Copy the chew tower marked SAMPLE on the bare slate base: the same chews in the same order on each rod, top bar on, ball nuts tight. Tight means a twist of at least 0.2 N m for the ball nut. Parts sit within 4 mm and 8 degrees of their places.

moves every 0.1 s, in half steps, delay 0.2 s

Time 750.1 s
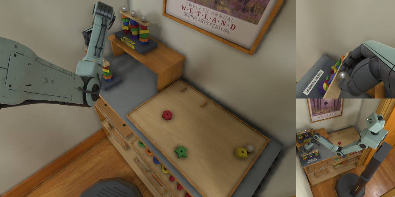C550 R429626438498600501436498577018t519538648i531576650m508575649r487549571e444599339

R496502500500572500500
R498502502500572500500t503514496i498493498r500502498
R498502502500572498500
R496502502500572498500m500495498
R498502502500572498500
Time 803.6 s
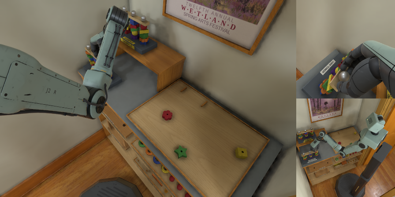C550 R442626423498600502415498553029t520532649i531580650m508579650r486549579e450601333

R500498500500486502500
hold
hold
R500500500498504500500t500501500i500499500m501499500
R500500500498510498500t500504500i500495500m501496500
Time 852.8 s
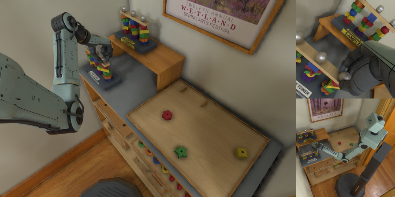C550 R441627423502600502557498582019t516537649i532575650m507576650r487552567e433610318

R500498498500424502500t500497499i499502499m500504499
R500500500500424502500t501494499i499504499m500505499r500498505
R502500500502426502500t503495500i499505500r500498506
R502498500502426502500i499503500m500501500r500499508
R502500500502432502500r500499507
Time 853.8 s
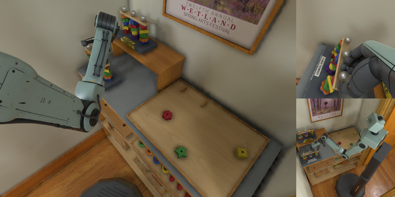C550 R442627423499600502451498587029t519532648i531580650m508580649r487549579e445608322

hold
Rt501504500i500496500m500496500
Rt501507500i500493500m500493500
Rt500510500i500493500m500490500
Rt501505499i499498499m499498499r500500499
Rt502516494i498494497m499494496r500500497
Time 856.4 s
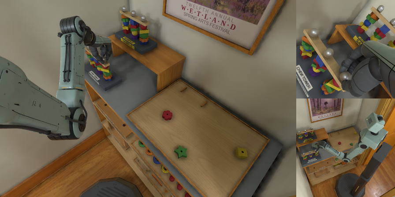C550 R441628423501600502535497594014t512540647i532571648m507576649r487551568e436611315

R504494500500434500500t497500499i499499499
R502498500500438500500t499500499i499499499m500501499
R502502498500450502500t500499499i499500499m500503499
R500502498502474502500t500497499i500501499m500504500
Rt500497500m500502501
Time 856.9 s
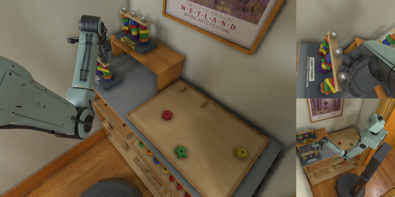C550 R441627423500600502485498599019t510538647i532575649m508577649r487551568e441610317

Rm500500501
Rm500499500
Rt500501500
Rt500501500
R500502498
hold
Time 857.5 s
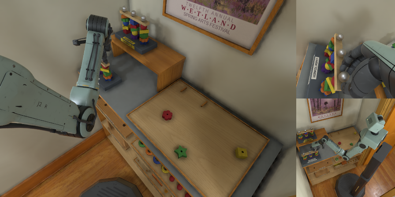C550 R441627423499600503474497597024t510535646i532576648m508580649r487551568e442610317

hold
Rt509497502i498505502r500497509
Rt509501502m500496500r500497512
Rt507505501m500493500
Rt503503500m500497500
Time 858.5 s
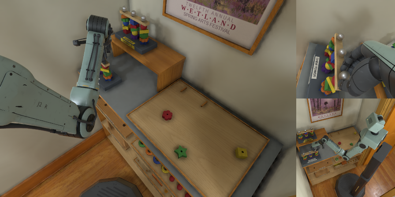C550 R441627422499600503474497597019t519539647i530577649m508577649r487549578e442610317

R498498502500508500500i499492498r500500497
R498498502498518500500r500500497
R498498500500534500500t502520493m499489496r500501497
R498498500500548500500t503523492i498490497m499488495r500501497
R498498500500556498500r500501497
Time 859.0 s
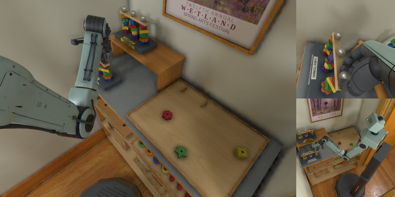C550 R441627422499600502484498599018t518539647i531575649m509576649r487549573e441610317

R500498500500558498500t505520494i499492498m499488496r500501497
R500496500500558498500t507518494i499494498m499489496
R500496502500556500500t508521493i498492497m499488495r500501498
R500496502500548500500t510523492i497490497m500487495r500502499
R502496500500538498500t512526490i497489496m500486494
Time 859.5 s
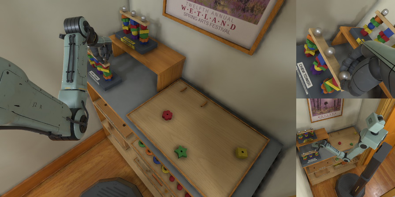C550 R441628422500600502541498591015t513541647i531574649m507576649r487551568e435610315

R502496500500524498500
Rt514527490
Rt514527490i498488496
hold
Rt512523492i498489496m499489495
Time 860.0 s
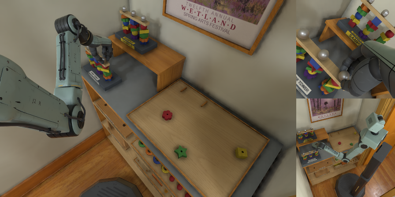C550 R441628422502600502557497582015t513541647i531575649m508574649r487552567e433610317

R498494500500490500500t505510498i499495499m500496499
R498492500500476500500t499500500i499500500m500501500
R498492500500456500500t500499500i500501500
R500494500500436500500m500501499
R500498498500434502500t500500499i500500499m500500499
R502502498500444502500t500499500i500502500m500502500
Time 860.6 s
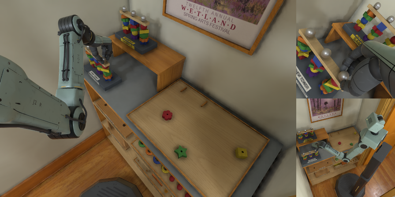C550 R441627423502600502534498594020t513538648i531577649m508577649r487552567e436610315

R502504500500462500500t500498500i500503500m500502500
R500504500500484500500t500498500m500502500
Ri500501500
R498500498500500502500t502498500r500498503
Rt504497501m500501501r500497507
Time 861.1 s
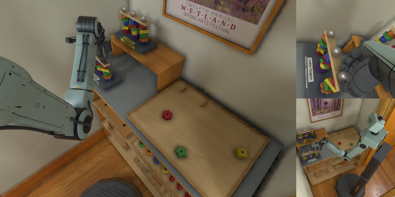C550 R441627423501600502498498600024t513536647i531580649m508579649r487552567e439610315

Rt504497502r500497508
Rt504501502i499499501m500498501r500498509
Rt503506501i499495501m500494501
Rt502506500i500492501m500495500
R500500500t501507500i500494500m500500499
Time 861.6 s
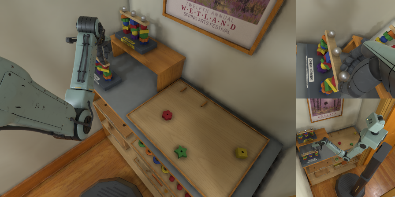C550 R441627422500600502498498600026t518534649i531580650m508579650r487548578e439610315

Rt501507498i500497499m500495498
Rt502518494i498493497m500490496r500501497
Rt503523491i498489495m499486495r500500496
Ri498489496
R500498500500506500500t502523492i498489496r500500497
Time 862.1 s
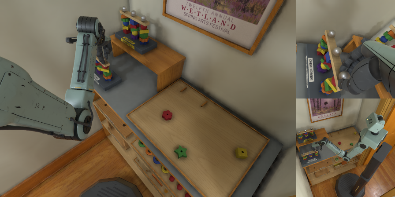C550 R441627422500600502498498600018t519539649i531575650m508577650r487549578e439610315

R500498500502514500500i498489497r500500497
R500498500502528500500r500500497
R500498500500542500500r500501497
R500498502500550500500r500501497
R500498502500552500500
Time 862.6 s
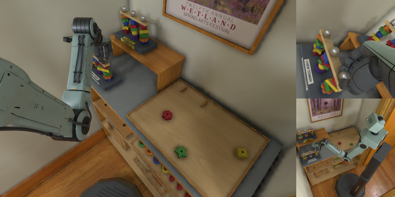C550 R441627422500600503514497599016t517540648i531574650m507575650r487548573e438611314

R500496500500552498500t506522492i498491497m500489496r500501497
R500496502500552498500t506523491i498490496
R500496502500548500500t506521492i498490496r500501498
R502496502500538500500t506518493i498492497m500492496r500501498
R502496500500524500500t509521492m500490495
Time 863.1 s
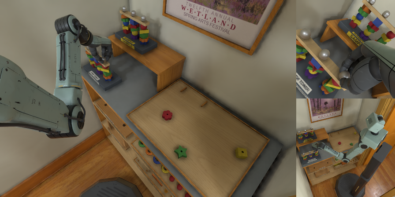C550 R441628423501600502562497578009t515544647i531571649m507572649r487550568e433609318

R502496500500512500500t511523491i498492497m500488495
R504494498t512524491
hold
Ri497490497
R502494500498494500500t505513496i498494498m500493497
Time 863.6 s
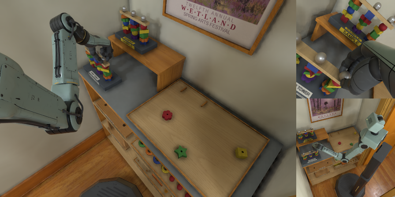C550 R441628423502600502570497571012t515542648i532571649m508574649r487551567e431609320

R502492500500480500500t497499500i501500500m500501500
R502492500500460500500m500502500
R502494500500440500500t497500499i500500499m500502500
R502496498500430500500i499500500m500501500
R502498498500428500500t499503499i499500500m500501500
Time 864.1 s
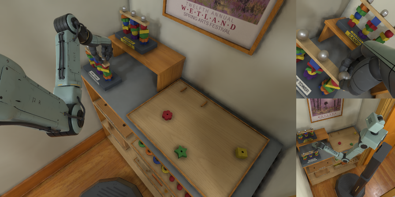C550 R441627423502600502553498585018t516538649i533573650m508576650r487551567e433610318

R502500498500428502500t500498499i499503499m500505499r500500501
R502502498500434502500t502495500i499505500m500507500r500498506
R500504500500444502500t504494500i499506500r500499507
R500504500500462502500t504496501i499504501m500501501r500499508
Ri499500500m500498500r500499506
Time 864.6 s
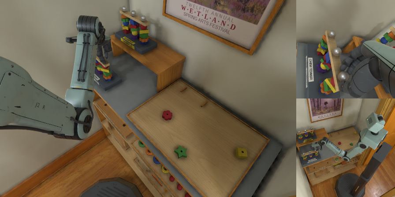C550 R441627423500600502486498599029t517533648i532580650m508583650r487550572e441610316

Rr500499505
Rr500499503
Ri500501500r500500502
Rt500504500i500497500m500496500
Rt500507500i500494500m500493500
Rt500510500i500490500m500490500
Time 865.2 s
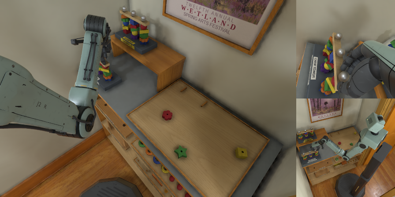C550 R441627423500600502479498598030t519532649i531581650m508581650r487548579e441610317

Rt500504500i500496500m500495500
Rt501505498i499498499m500497498
Rt502518494i498493497m500492496r500500497
R500500498t504529489i498487495m499487493r500500496
Rt504530488i498485495m499485493
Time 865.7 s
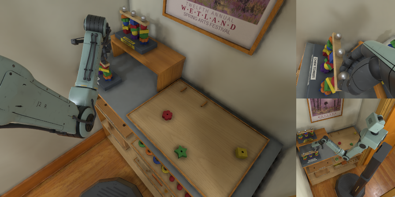C550 R441627423500600502480498598019t519537649i531575650m508575651r487549580e441610317

R500498500500506500500t504530488i498484495m499484493r500500497
R500498500500514500500r500500497
R498498500502532500500r500500497
R498498500502552500500r500500497
R498496500500562500500t505528489m500487494r500501497
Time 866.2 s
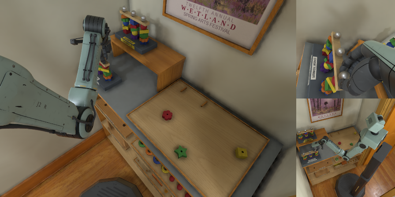C550 R441627422499600502488498599013t519541648i531573649m507573649r487549574e440610315

R498496502500566498500i497487495m500487494r500501497
R498496504500560498500r500501497
R498496504500546498500
R500494502500528500500t505520493i497491497m501489496r500501498
R502494502500512500500t506519494i497492498m501491497r500502499
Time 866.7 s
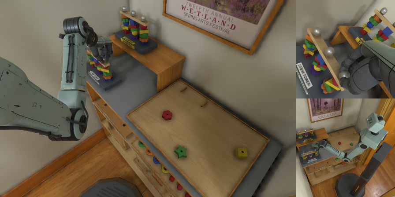C550 R441628422501600502538498592007t517544647i532570649m507571649r487550570e435611315

Rt506518494
Rt506515495i497493498m500493497
Rt506513496i498494498m500494497
R500496502500492500500t502506498i499497499m501497499
R500494502500478500500t499500500i500499500m500501500
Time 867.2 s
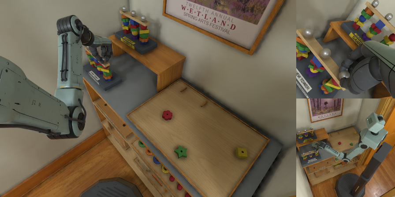C550 R441628422501600502550498587008t517544647i532571650m507570649r487552568e434610316

R500494502500460500500i500499500
R500494502500440500500t499501500i499500500m500502500
R500496500500438500500t499502499i499500499
R500498500502448502500t499502499i500500499m500500499
R500500500502468502500t500498499i500503499m501503499r500499501
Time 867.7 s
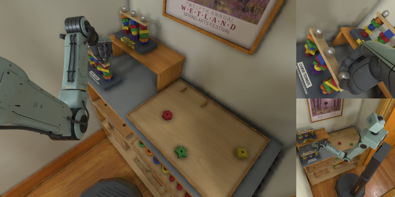C550 R441627422501600502522498597016t517539649i533574651m506573650r487552568e437611315

R500500500500488500500t501494499i499506499m501507499r500498505
Rt502494499i499507499m502508499r500499506
Rt502495500i499504500m501505500r500499506
Rt501499501i499502501r500498508
Rt501504501i499497501m500496501
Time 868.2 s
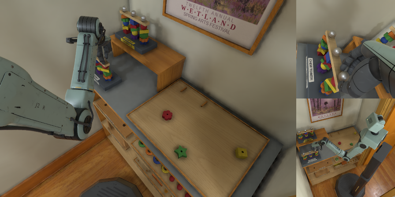C550 R441627423500600503496497600028t518533648i532581649m508580649r487550572e440610315

Rt501508500i499493500m500492500
Rt500510500i500490500m500489500
Rt500504500i500495500m500495500
Rt500505498i500498499m500497498r500500499
Rt502517494i498493497m499492496r500500497
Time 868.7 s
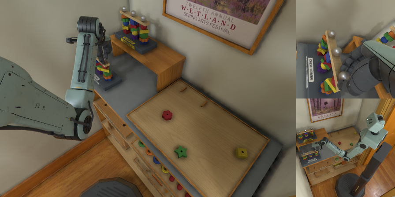C550 R441627423500600503497497600020t520537649i531577650m508577650r487548580e440610315

Rt503529488i498487495m499487493r500500496
Rt503530488i498486495m499485493r500500496
R500498500500506500500i498485495r500500496
R500498500500516500500m500485494r500500497
R498498500500532500500r500500497
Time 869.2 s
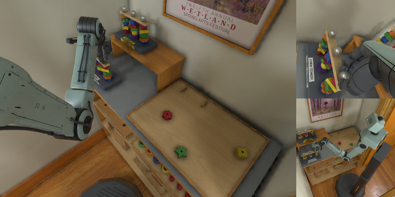C550 R441627422500600502497498600016t520540648i531575649m508575649r487548575e439611315

R498498500500552500500t504529489r500501497
R498498500500562500500
R500496502500566500500t508529489r500501497
R500496500500558500500
R502496500500546498500t513529489i497489496m499483493r500501498
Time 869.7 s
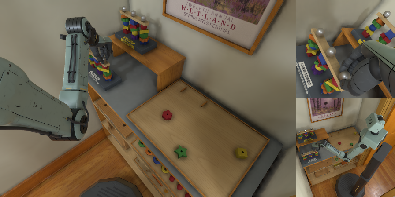C550 R441628422500600502538498592015t513541647i532573649m509576650r487549571e435610316

R502496498500530498500
Rt514529489r499502499
hold
Rt515529489r500501499
Rt515527490
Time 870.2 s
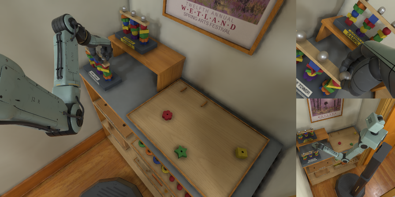C550 R440628423502600503564497577014t513541647i532572649m509576650r487551568e432609318

Rt507514496i498495498m499492497
Rt499500500i499500500m500499500
Rt499500500i500501500m500501500r500500501
Rt500499500
Ri500500499m500501499
R502498498t500500499i500501499
Rt501495500i500504500m500505500r500499501
Rt504489500i500510500m500508500r500498505
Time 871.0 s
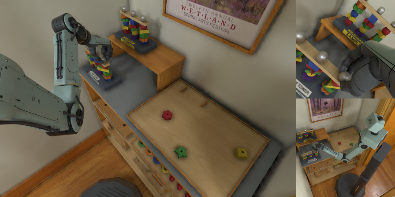C550 R441627423502600502564497577020t513537648i532575649m509578650r487552568e432609318

Rt505486501i498515501m499510501r500497508
Rt504488501m499509500r500498508
Rt502494501i499506501r500499506
Rt501498500i500501500m500502499
Rr500500502
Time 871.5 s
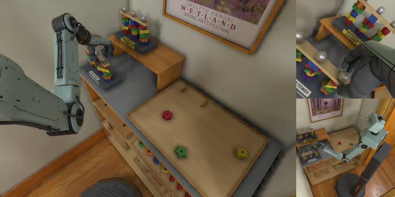C550 R441627423502600502564497577049t518523649i531591650m508590650r487548577e432609319

Rt501500500
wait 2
R500484500m500500501
R500462500
R487438505498500502500
R468424512
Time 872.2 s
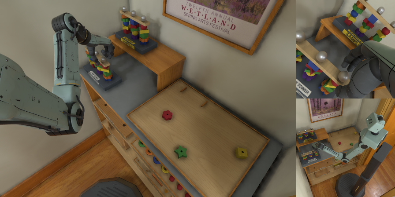C550 R441625423502600502564497577050t519522649i531591650m508591650r487548580e432609320

R453420521
R441428525498500502500
R445442524496500502500
R460456517
R477474509
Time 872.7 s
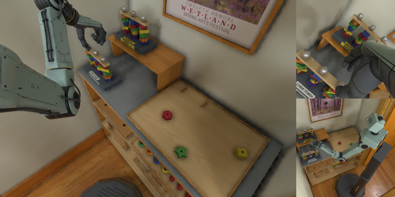C550 R430605427500600501564499577050t519522649i531591650m508591650r487548580e426600335

R492488503500500502500
hold
hold
hold
hold
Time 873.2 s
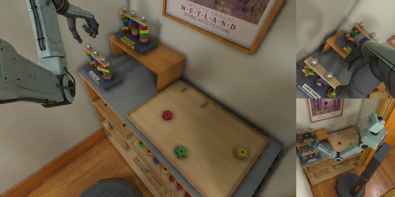C550 R425600429500600500564500577050t519522649i531591650m508591650r487548580e424598339

hold
hold
hold
hold
hold
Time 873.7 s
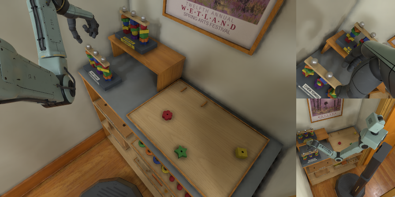C550 R425600429500600500564500577050t519522649i531591650m508591650r487548580e424598339

hold
hold
hold
hold
hold
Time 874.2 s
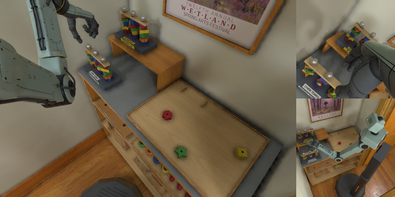C550 R425600429500600500564500577050t519522649i531591650m508591650r487548580e424598339

done
